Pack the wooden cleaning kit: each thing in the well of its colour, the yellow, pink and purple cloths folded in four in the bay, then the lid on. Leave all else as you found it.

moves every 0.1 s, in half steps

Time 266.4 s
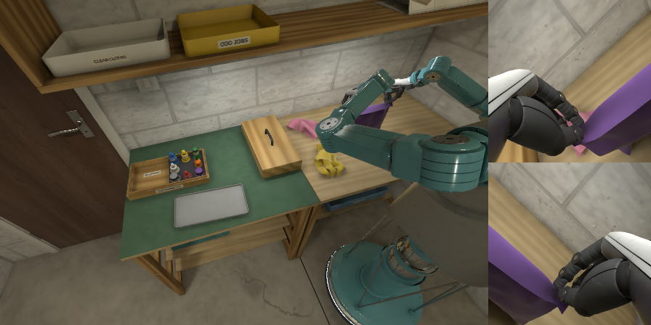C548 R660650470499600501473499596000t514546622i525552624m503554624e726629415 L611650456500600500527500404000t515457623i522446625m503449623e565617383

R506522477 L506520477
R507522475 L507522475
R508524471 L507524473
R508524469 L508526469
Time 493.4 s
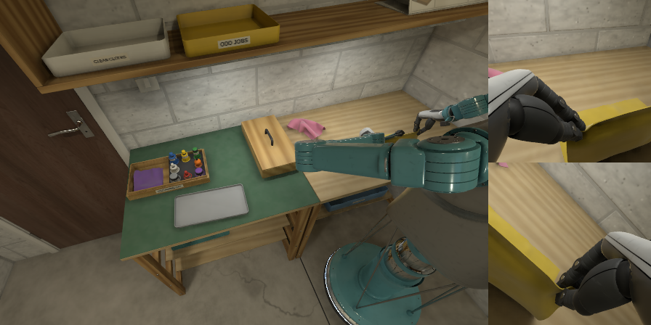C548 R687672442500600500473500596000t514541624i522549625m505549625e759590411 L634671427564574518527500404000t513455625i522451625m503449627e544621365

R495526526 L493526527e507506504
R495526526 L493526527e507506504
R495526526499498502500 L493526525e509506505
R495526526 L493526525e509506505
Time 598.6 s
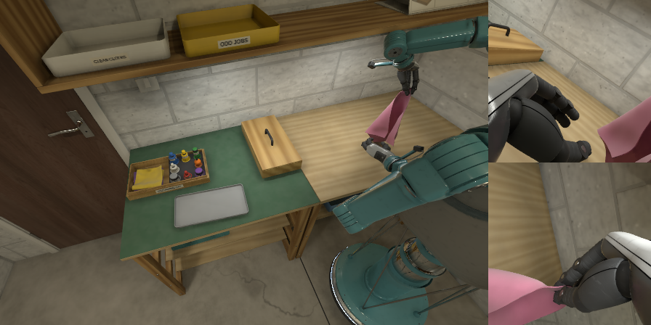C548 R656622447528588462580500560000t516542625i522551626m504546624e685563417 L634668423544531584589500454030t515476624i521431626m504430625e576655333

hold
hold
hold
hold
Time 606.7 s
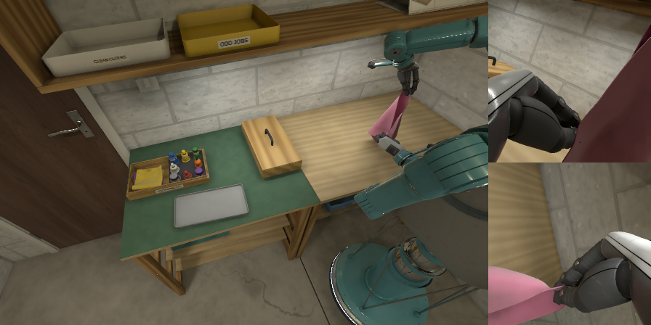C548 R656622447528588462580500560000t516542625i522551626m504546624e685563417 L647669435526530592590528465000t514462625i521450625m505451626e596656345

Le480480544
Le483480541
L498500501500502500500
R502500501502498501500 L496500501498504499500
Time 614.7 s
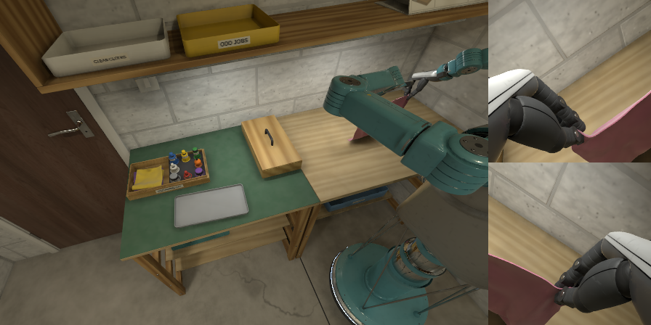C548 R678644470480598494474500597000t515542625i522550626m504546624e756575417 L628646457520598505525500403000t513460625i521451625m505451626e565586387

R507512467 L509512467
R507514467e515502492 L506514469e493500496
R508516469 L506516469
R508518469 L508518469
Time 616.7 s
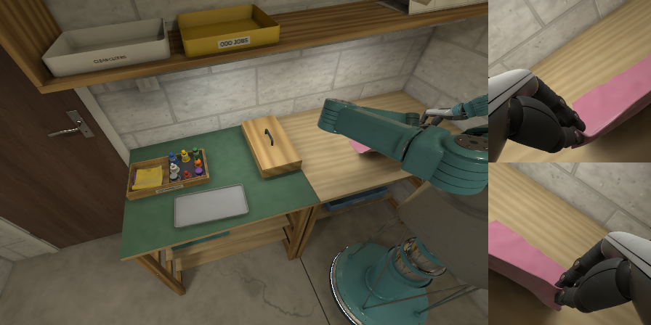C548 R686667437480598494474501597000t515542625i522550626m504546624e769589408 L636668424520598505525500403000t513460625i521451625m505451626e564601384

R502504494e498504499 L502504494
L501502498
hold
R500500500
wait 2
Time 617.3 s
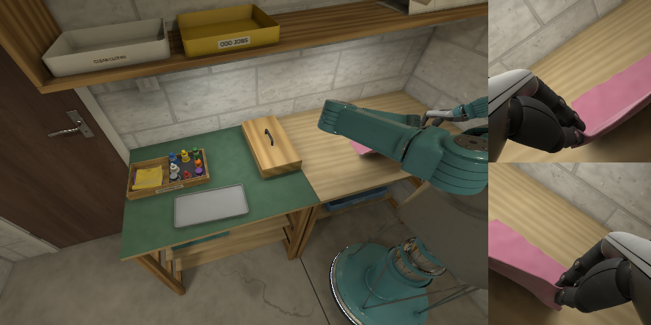C548 R687667436480598494474501597000t515542625i522550626m504546624e769589408 L637669423520598505525500403000t513460625i521451625m505451626e564601384

R498506506 L498504506
R498512514 L498510514
R498516522 L496516522
R497520528 L497520528
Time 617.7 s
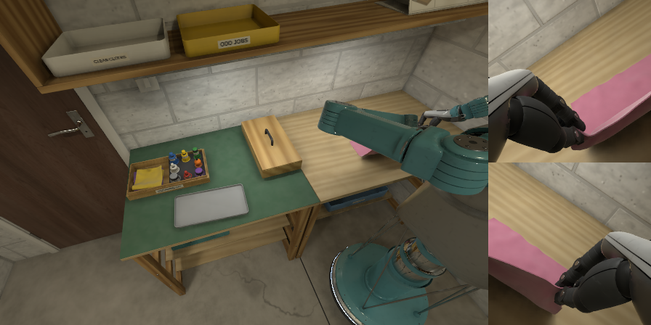C548 R686670438480598494474501597000t515542625i522550626m504546624e768590409 L636671425520598505525500403000t513460625i521451625m505451626e564602384

R494524530 L496522530
R496524530 L496522530500498500500
R496524530502500499500 L494520530
R496522530 L494520530e509504505
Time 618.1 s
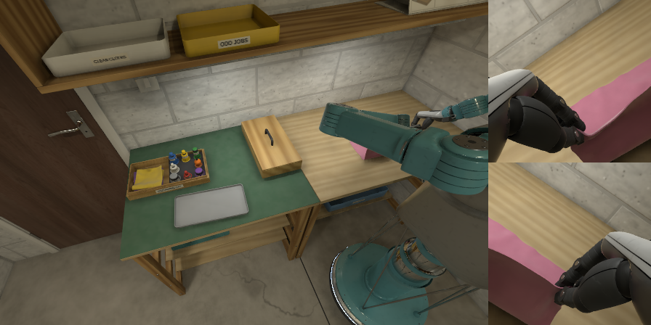C548 R685675445480598494474500597000t515542625i522550626m504546624e764592412 L635676432520598505526500403000t513460625i521451625m505451626e566605385

R496524530e479504515 L496522532e509504505
R496524530 L496522530e512506503
R497522528 L497522528
R497522526 L495520526
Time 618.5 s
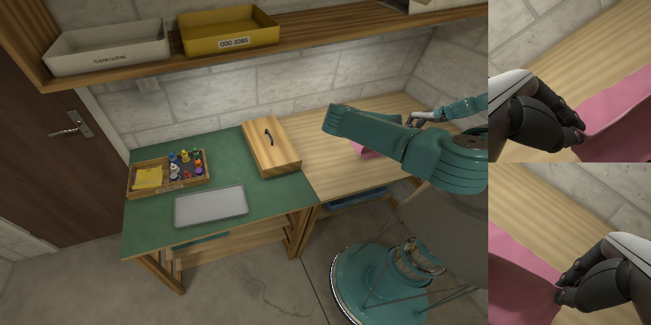C548 R684680451480598494474500597000t515542625i522550626m504546624e760593415 L634680438520598505526499403000t513460625i521451625m505451626e568606385

R495520526 L496518524
R496520524 L496518524
R496520522 L496520524
R498520524 L496520524
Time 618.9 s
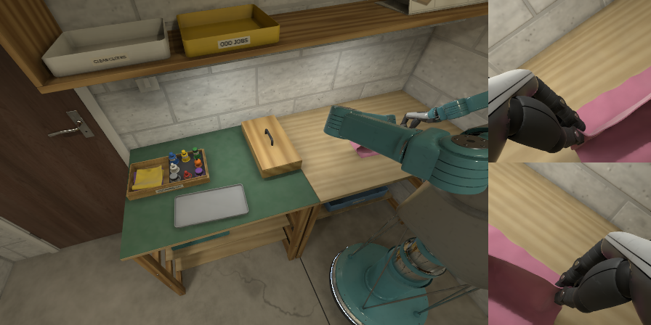C548 R683684457480598495474500597000t515542625i522550626m504546624e756596417 L633685444520598505526499403000t513460625i521451625m505451626e571608386

R496520524 L496518522
R496520522 L498520522
R497520520 L497518520
R498518516 L498516516
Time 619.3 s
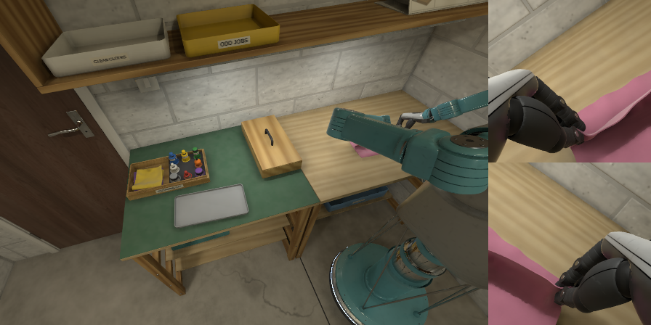C548 R682689461480598494474500597000t515542625i522550626m504546624e753598418 L632689448520598505526499403000t513460625i521451625m505451626e573610386

R498516514 L498516514e512504503
R499516512 L499516512e512504503
R501518513 L496516514e510506503
R499516512 L497516512
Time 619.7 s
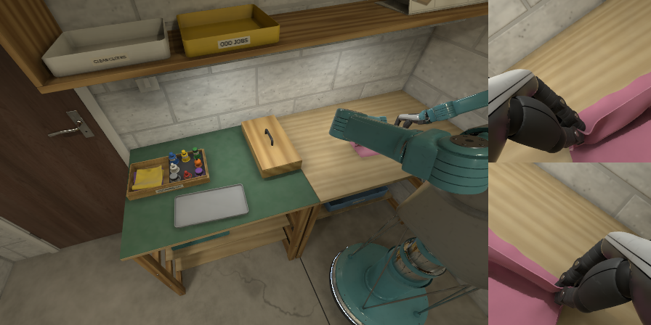C548 R682693464480598495474500597000t515542625i522550626m504546624e750601419 L632692451520598505526500403000t513460625i522451625m505451626e576612387

R498512508 L500512508
R498506506 L499508504
R501502502 L499504502
hold
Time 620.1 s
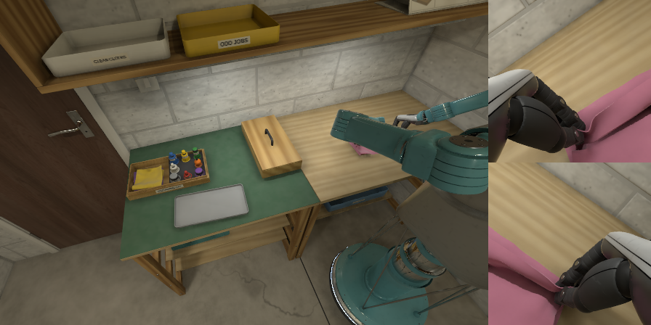C548 R682694465480598495474500597000t515542625i522550626m504546624e749602419 L632694453520598505526500403000t513460625i522451625m505451626e577613387

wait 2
Rt503522491i497486494m501496498 Lt504478491i498513494m500508496
Rt501508496i498497498m500506500 Lt503491496i499501498m499498498
Rt501492499i500510500m500512501 L499500502t502506499i499490500m499488500
Rt501486500i502515501m500518502 Lt502512500i500484501m500485500
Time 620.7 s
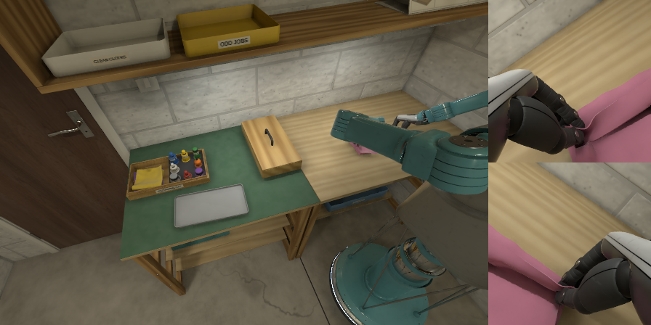C548 R682694465480598495474500597000t515542624i521554626m504550623e749602419 L632694453520598505526500403000t514459624i521447625m504447625e577613387

Rt500484500i501513499m501517501 Lt502515501i500485500m500486500
Rt500490500i500508499m500511500 L500500500t501510501i500491500m500493500
Rt500497500i500502499m500504500 Lt500503500i500498500
hold
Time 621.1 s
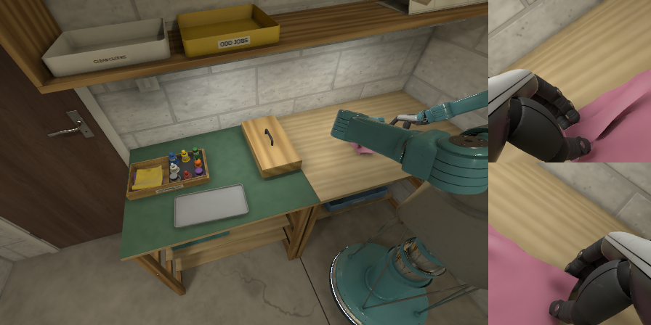C548 R682694465480598495474500597024t515528624i521566625m504566625e749602419 L632694453520598505526500403023t515472624i521434626m504434625e577613387

R499500502i500499500 Li500501500
Rm500499500 L499500502
R499500502 L499498504
R499498502 L498498506
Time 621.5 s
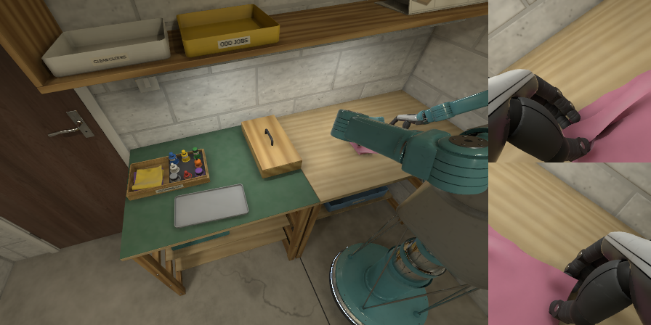C548 R682694466480598495474500597023t515528624i521565625m504566625e749602419 L632694453520598505526500403022t515472624i521435625m504434625e577613387

R499498502 L498498506
R499498502 L499498504
R499498502 L499498504
R499498502 L499498504
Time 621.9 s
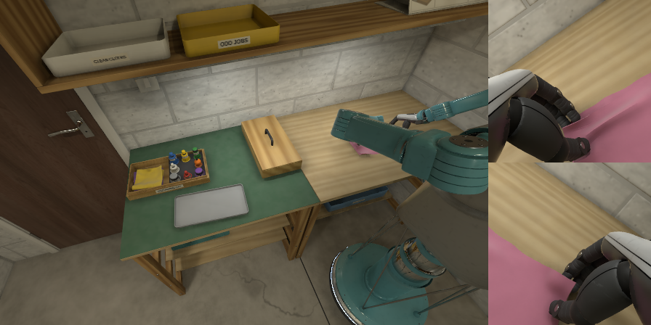C548 R682694466480598495474500597022t515528624i521565625m504565625e749602419 L631693454520598505526500403022t515472624i521435625m504434625e577612387

R499498502 L499496504
R499498502 L499496504
R497492503t500494500i500506500m500506500 L497494503t500506500i500494500m500495500
R499486504501502496500e492480508 L497488505499500502500
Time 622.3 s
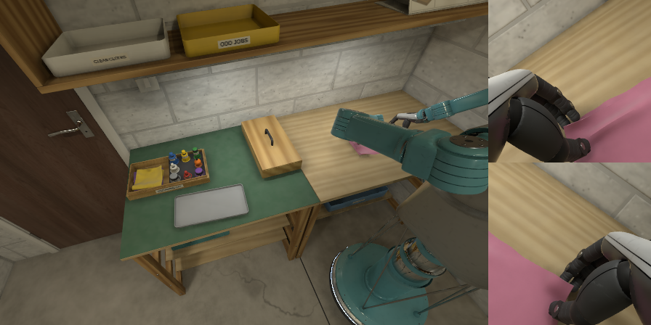C548 R682692467481598495474500597028t515526624i521568625m504568625e749601420 L631692455520598505526500403027t515474624i521432625m504432625e577612387

R499482504502502492500e492478508 L494482507
R499480504502500492500 L495480505499500502500m500498500
R496482501502496494500t500495500i500504500m500504500 L491478502499502504500t500503500i500497500m500497500
R492484500501490496500t500490500i500510500m500510500 L490476497499504504500t500502500i500498500
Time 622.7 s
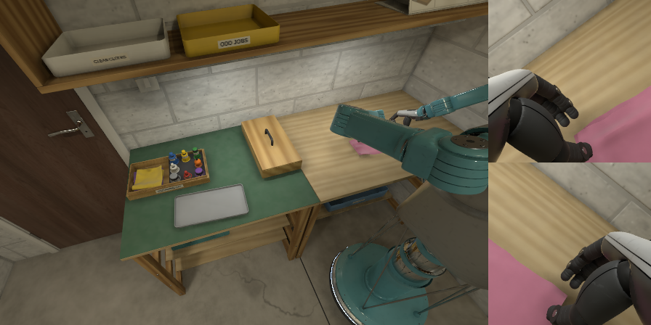C548 R681689467485599496473500596038t515520624i521573625m504573625e747597421 L629688456517598504525500403036t515479624i521428625m504428625e576609388

R489488495503482497500t500485500i500515500m500515500 L486476492501508504500
R486492492503472497500t500483500i500517500m500517500e502494501 L485474488501512504500
R482496489503468497500t500482500i500517500m500518500e500496500 L481476485499514504500
R480496489502466499500t501486500i500516500m500517500 L481476485499514504500
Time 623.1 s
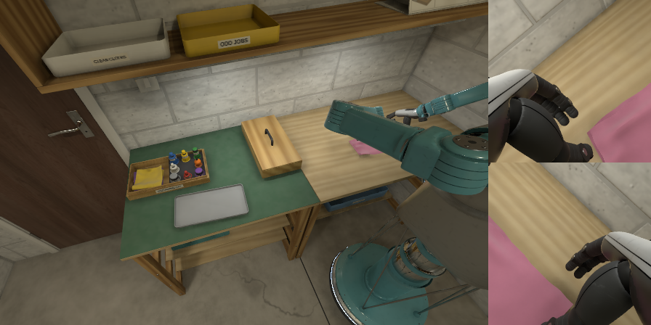C548 R678687465489599496454498589079t515500625i521594625m504594625e747595421 L626682453515599503516501401037t515479624i521427625m504427626e570604387

R480496489502466499500t500488500m500511500 L482476483499514504500e469470492
R480496489504466499500 L480476482501514504500e471470492
R481496487502466499500 L482476483501514504500e472470490
R481496487502468499500 L482476483499514504500
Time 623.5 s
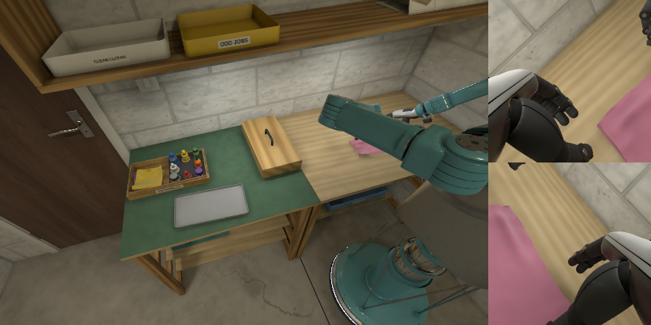C548 R674686463491599495432497574096t515491624i521602625m504602625e744591423 L621677449512599502506502400037t515479624i521427625m504427626e564598385

R480496489502468499500 L482474483499514504500
R480498489502466499500 L482474483499514504500
R480496489502466499500 L482476483499514504500
R481496487502466499500 L479476484499512504500
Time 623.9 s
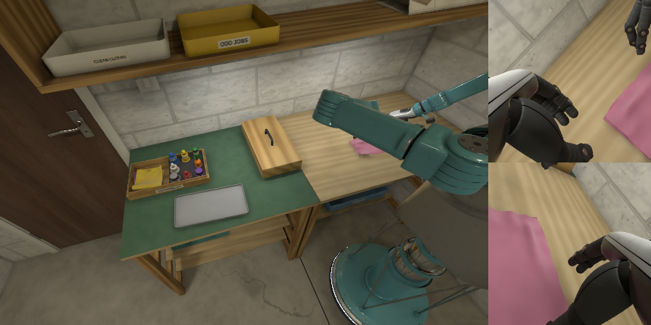C548 R670685460493600496416496554096t515491624i521602625m504602625e737586426 L617672445509600501496502400037t515479624i521427625m504427626e558593382

R481496487502466499500 L480476482499512504500
R480496489502466499500 L482474483501514504500
R480496489502468499500e474494505 L482474483501514504500
R481496487502468499500e482502504 L482476483499514504500
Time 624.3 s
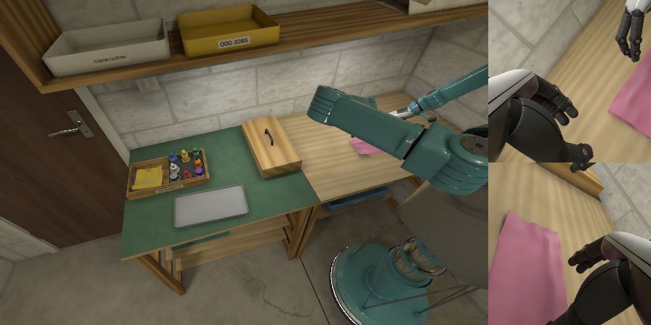C548 R666685457495600496405496532096t515491624i521602625m504602625e730583427 L613666441506600501486502401037t515479624i521427625m504427626e553587379

R481498487502466499500e482506504 L482476483499514504500
R480498489502466499500e481506503 L481476485499514504500
R481498487503466497500e479504503 L481476485499514504500
R481496487504468499500e483504502 L482474483499514502500
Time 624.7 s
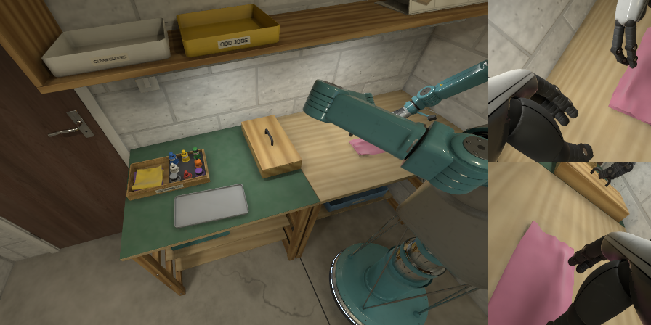C548 R662684455497600498400497506096t515491624i521602625m504602625e726584428 L609661438503600500475501403037t515479624i521427625m504427626e549581375

R481496487504468499500e485508502 L482474483501512504500
R481496487502466499500e483510502 L482476483501514504500e486468482
R484496490502472499500e485510502 L483480485499512504500
R489498493502482499500e494508500 L490486491499508502500
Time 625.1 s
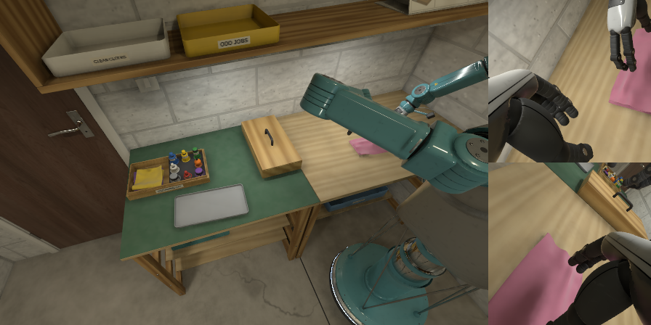C548 R658683452498600500401498484096t515491624i521602625m504602625e722586428 L605656434500600500466501406037t515479624i521427625m504427626e546575371

R495500497500490500500 L495494495
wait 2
L500500500
hold
R500504500
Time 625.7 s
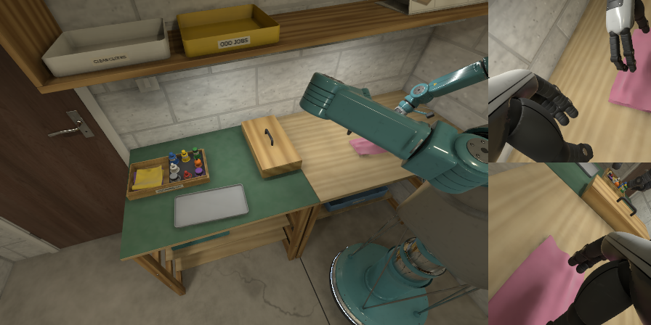C548 R658683452498600499402498482096t515491624i521602625m504602625e722587428 L605655434500600500466501406037t515479624i521427625m504427626e545574370

R500508500
R500516500e502518499
R500524500e505528497
R500528500e505532497
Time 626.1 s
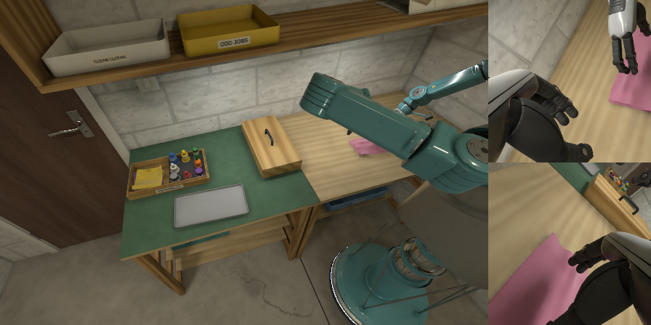C548 R658686452498600499402498481096t515491624i521602625m504602625e722591428 L605655434500600500466501406037t515479624i521427625m504427626e545574370

R500528500501500498500e503534497
R500530500e503534495
R500530500e502532494
R500524500e497524495
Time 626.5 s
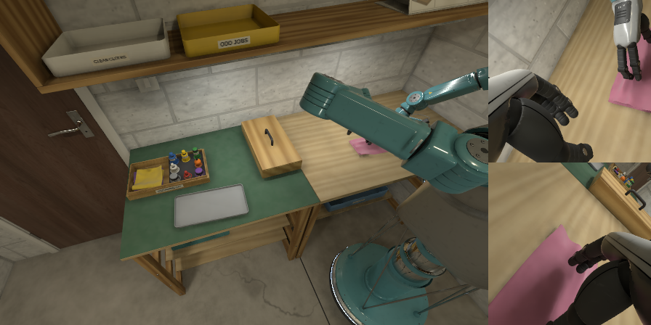C548 R658693452499600499402499482096t515491624i521602625m504602625e723598427 L605655434500600500466501406037t515479624i521427625m504427626e545574370

R500516500
R500508500
hold
hold
hold
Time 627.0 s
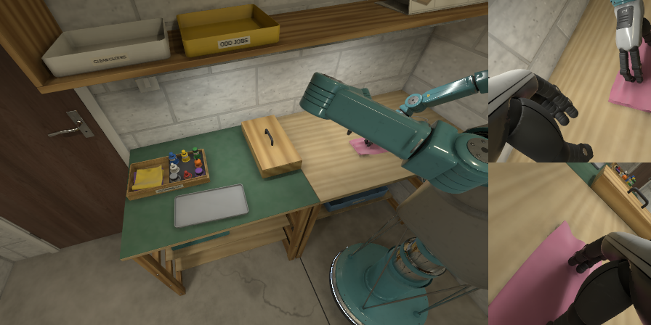C548 R658695452499600500402499481096t515491624i521602625m504602625e722600426 L605655434500600500466500406037t515479624i521427625m504427626e545574370

R500500500
R500502500
hold
R500502500
R500502500
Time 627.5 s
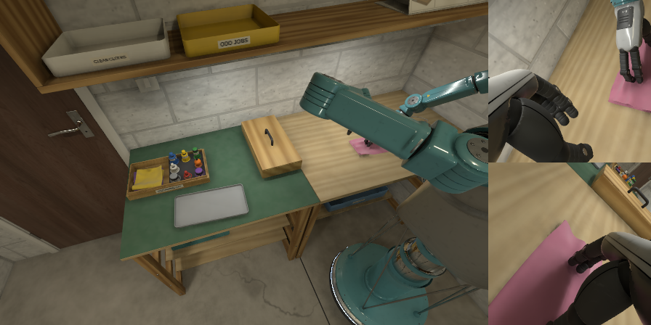C548 R658695452499600500402499482096t515491624i521602625m504602625e722600426 L605655434500600500466500406037t515479624i521427625m504427626e545574370

R500504500
R502504499500504500500
R507502498500510500500
R514502495500518500500
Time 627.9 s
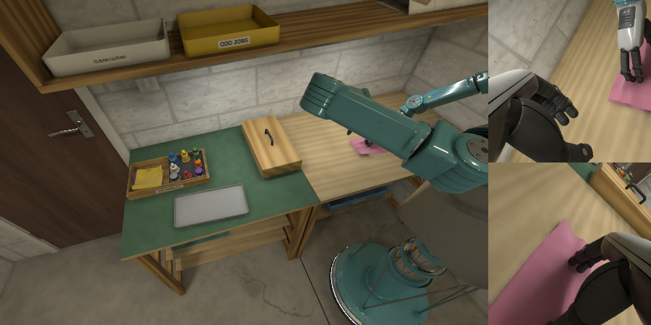C548 R659696452499600500401499487096t515491624i521602625m504602625e723600426 L605655434500600500466501406037t515479624i521427625m504427626e545574370

R520502493500526500500
R523502492500530500500
R525504492500530500500
R525504492500530500500t501500500
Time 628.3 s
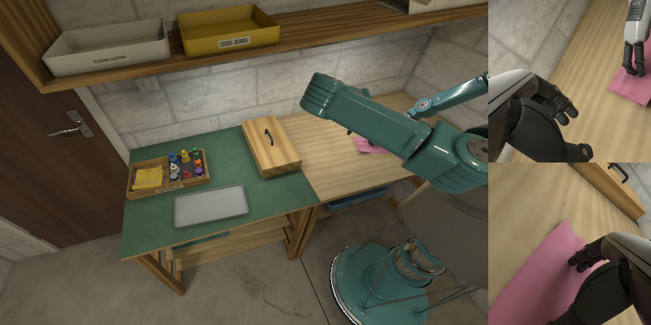C548 R663696450499600500400499508096t514491624i521602625m504603625e729596426 L605655434500600500466501406037t515479624i521427625m504427626e545574370

R525502490500532500500
R525504490500532500500
R523504492500532500500m500498500
R523504492500532500500
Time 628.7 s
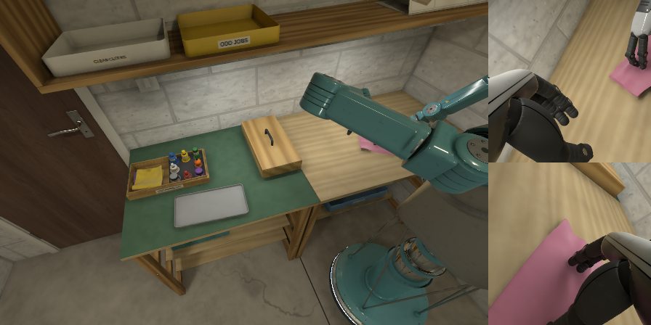C548 R668696448499600501405498532096t515491624i521602625m504603625e733593426 L605655434500600500466501406037t515479624i521427625m504427626e545574370

R525504490500532500500
R525504490500530500500
R525504490500530500500
R523504490500532500500t502500500m500499501
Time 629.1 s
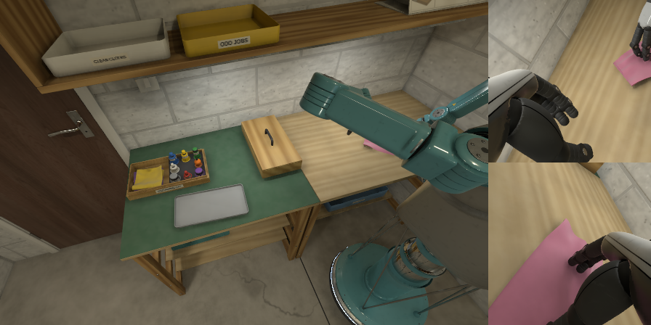C548 R674696447499600501415498553096t515491624i521602625m504602625e737591425 L605655434500600500466501406037t515479624i521427625m504427626e545574370

R523504492500532500500
R525504492500532500500
R525504490500532500500
R525504490498532499500
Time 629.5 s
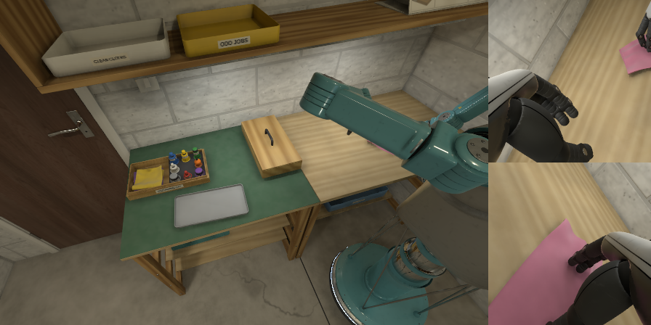C548 R679696445499600501430498572096t516492624i521602625m504603626e741591424 L605655434500600500466501406037t515479624i521427625m504427626e545574370

R523504492498532499500
R523504492500532500500t500500499
R525504490500532500500
R525504490500530500500m500498500
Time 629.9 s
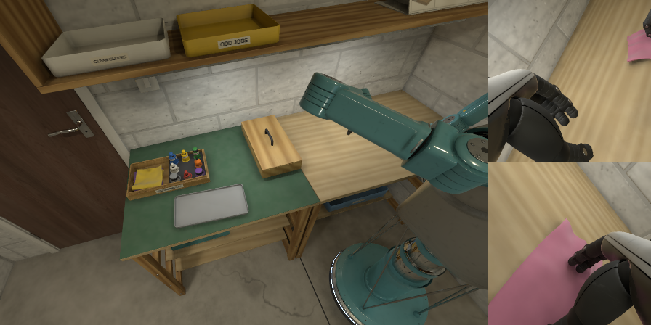C548 R684696443499600502449498586095t516492623i521602625m504603626e744593423 L605655434500600500466501406037t515479624i521427625m504427626e545574370

R523504492500530500500t500500499
R521504491498532499500t500502500
R523504490498532499500t500504501
R522504487500528500500t500504502
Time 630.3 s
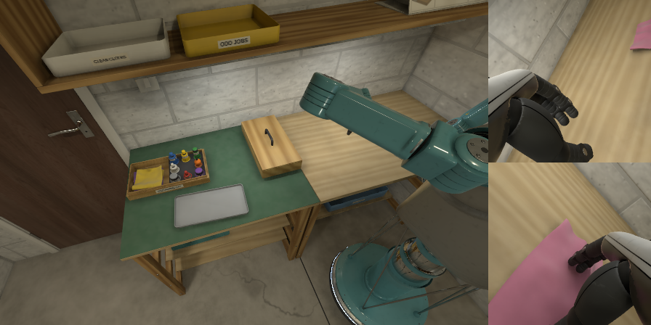C548 R689696441499600502470498595092t516495624i521602625m505602625e747596421 L605655434500600500466501406037t515479624i521427625m504427626e545574370

R520504487500520500500m499499500
R519506482499510498500
R518506480t499500499m500501500
R516504479500500500500
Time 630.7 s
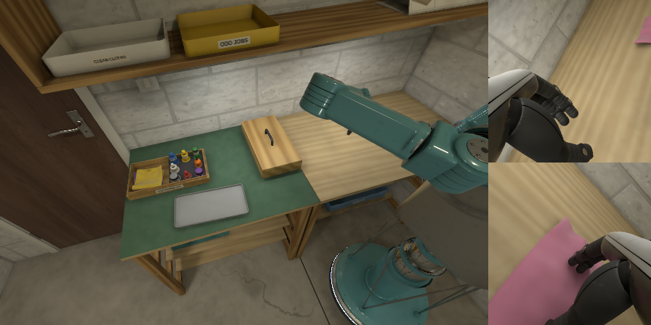C548 R693696437500600501477499597090t516498625i521602625m504602625e750597420 L605655434500600500466501406037t515479624i521427625m504427626e545574370

R516504479
R514504479t499499500
R512504478
R511504482
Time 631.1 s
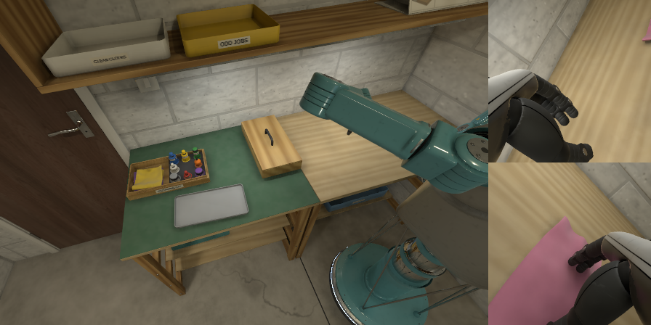C548 R696696433500600501477499597091t515497624i521602625m504603625e753598418 L605655434500600500466501406037t515479624i521427625m504427626e545574370

R509504488
R506506493
hold
R501504498
Rm499499500
Rm499498500
